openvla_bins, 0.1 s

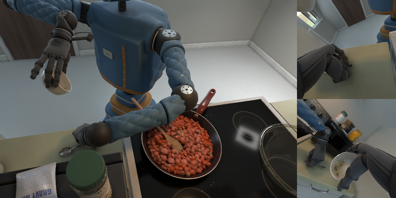R -310 -70 622, -21 93 30, 11 32 -94, 96, tips 11 -14 120, 29 110 121, 6 107 127, -22 144 97. L -226 171 707, -8 68 73, 77 50 -39, 0, tips 16 -36 107, 24 -51 109, 6 -44 68, -13 -41 61. Camera 644, 8 -68 -73

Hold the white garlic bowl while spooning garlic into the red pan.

128 128 128 128 128 128 241 128 128 128 128 128 128 128 128 128 128 128 128 128 127 126 128 128 128 1 128 128 128 128 128 128 128 128 128 128 128 128
